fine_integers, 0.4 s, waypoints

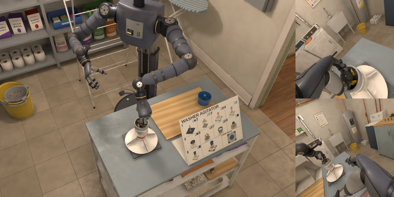R 503 -34 290, -12 88 -47, 99 13 0, 96, tips 15 -12 123, 21 106 124, 4 106 125, -13 107 122, -28 104 102. L 630 303 211, -1 0 -100, -74 -67 0, 28, tips 14 -26 124, 24 -70 125, 6 -70 125, -10 -41 57, -22 -41 52. Base. Camera 1506 731 1455, -62 -28 -73, -43 90 2
50252,-3402,29020,-14375,-16405,-8648,9600,1496,-1205,12306,2109,10566,12423,397,10634,12532,-1252,10670,12162,-2814,10437,10222,62951,30252,21139,28711,-12705,-118,2840,1404,-2629,12379,2365,-6980,12516,622,-6959,12459,-968,-4094,5710,-2156,-4065,5195,0,0,0

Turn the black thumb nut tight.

50330,-3425,28974,-14379,-16400,-8645,9600,1492,-1200,12307,2112,10562,12425,393,10631,12533,-1256,10666,12164,-2816,10434,10224,63044,30154,21102,21388,-22909,-38,1373,1644,-4523,11783,2267,-6123,12332,622,-6180,12205,-968,-4194,5610,-2143,-4128,5158,-2,14,-3
